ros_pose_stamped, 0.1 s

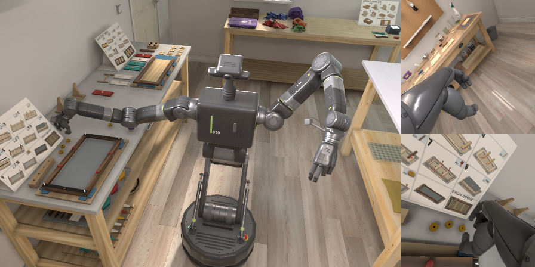R 116 -884 99, 1 0 -100, -30 -95 0, 18, tips 17 24 107, 17 70 108, 7 43 74, -9 40 66, -22 39 60. L 331 393 271, 0 0 -100, -95 30 0, 46, tips 15 -16 124, 24 -77 125, 6 -77 125, -10 -40 66, -22 -39 60. Base. Camera 1238 105 1119, -77 -15 -62, -20 98 1
right_pose: {position: {x: 0.1163, y: -0.8836, z: 0.0994}, orientation: {x: -0.988, y: 0.152, z: -0.003, w: 0.002}}
right_gripper: {position: 0.0180}
right_thumb: {thumb_x: 0.0171, thumb_y: 0.0238, thumb_z: 0.1067}
right_index: {index_x: 0.0168, index_y: 0.0704, index_z: 0.1078}
right_middle: {middle_x: 0.0065, middle_y: 0.0433, middle_z: 0.0739}
right_ring: {ring_x: -0.0095, ring_y: 0.0400, ring_z: 0.0664}
right_little: {little_x: -0.0216, little_y: 0.0394, little_z: 0.0597}
left_pose: {position: {x: 0.3306, y: 0.3926, z: 0.2715}, orientation: {x: 0.592, y: -0.806, z: 0.001, w: 0.001}}
left_gripper: {position: 0.0459}
left_thumb: {thumb_x: 0.0148, thumb_y: -0.0161, thumb_z: 0.1242}
left_index: {index_x: 0.0237, index_y: -0.0769, index_z: 0.1252}
left_middle: {middle_x: 0.0057, middle_y: -0.0770, middle_z: 0.1248}
left_ring: {ring_x: -0.0102, ring_y: -0.0399, ring_z: 0.0657}
left_little: {little_x: -0.0216, little_y: -0.0389, little_z: 0.0598}
base: {forward: 0.0000, left: 0.0000, turn_left: 0.000}

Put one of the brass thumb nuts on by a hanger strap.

right_pose: {position: {x: 0.0898, y: -0.8989, z: 0.0886}, orientation: {x: -0.974, y: 0.229, z: -0.004, w: 0.003}}
right_gripper: {position: 0.0182}
right_thumb: {thumb_x: 0.0168, thumb_y: 0.0233, thumb_z: 0.1060}
right_index: {index_x: 0.0169, index_y: 0.0712, index_z: 0.1073}
right_middle: {middle_x: 0.0066, middle_y: 0.0433, middle_z: 0.0740}
right_ring: {ring_x: -0.0095, ring_y: 0.0401, ring_z: 0.0665}
right_little: {little_x: -0.0215, little_y: 0.0393, little_z: 0.0597}
left_pose: {position: {x: 0.3307, y: 0.3925, z: 0.2716}, orientation: {x: 0.592, y: -0.806, z: 0.001, w: 0.001}}
left_gripper: {position: 0.0460}
left_thumb: {thumb_x: 0.0149, thumb_y: -0.0164, thumb_z: 0.1242}
left_index: {index_x: 0.0237, index_y: -0.0762, index_z: 0.1251}
left_middle: {middle_x: 0.0058, middle_y: -0.0769, middle_z: 0.1249}
left_ring: {ring_x: -0.0104, ring_y: -0.0401, ring_z: 0.0658}
left_little: {little_x: -0.0213, little_y: -0.0391, little_z: 0.0591}
base: {forward: 0.0001, left: 0.0001, turn_left: 0.000}
